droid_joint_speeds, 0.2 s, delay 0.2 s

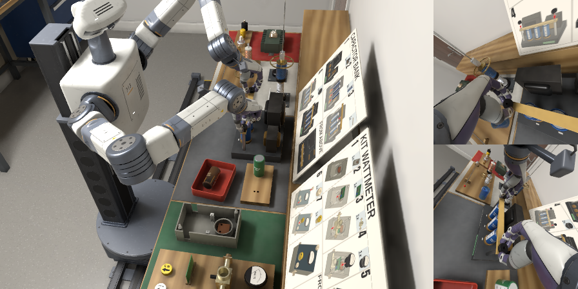R joints 114 43 -103 102 116 -55 -13, 523 -83 143, 0 -1 -100, 37 93 -1, 16, tips 14 30 124, 24 61 125, 6 61 124, -10 40 59, -21 40 53. L joints 134 22 -122 109 92 -84 118, 523 120 143, 0 0 -100, -76 -65 0, 16, tips 15 -31 124, 24 -62 126, 6 -63 125, -9 -40 59, -21 -40 53. Torso joints 547. Base. Camera 673 -1025 986, -18 70 -69, 98 19 -7

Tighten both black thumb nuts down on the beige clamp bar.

[0.55, -0.36, -0.48, 0.33, -0.93, -0.24, 2.50, 0.99, 0.000, 0.000, 0.000, 0.000, 0.000, 0.000, 0.000, 0.000, 0.000, 0.000, 0.000, 0.000, -0.002, 0.005, -0.010, -0.04, 0.54, 0.04, 0.18, -0.17, 0.80, -1.56, 0.99, 0.000, 0.000, 0.000, 0.000, 0.000, 0.000, 0.000, 0.000, 0.000, -0.005, -0.004, -0.007, 0.000, 0.000, 0.000, -0.008, 0.000, 0.000, 0.00]
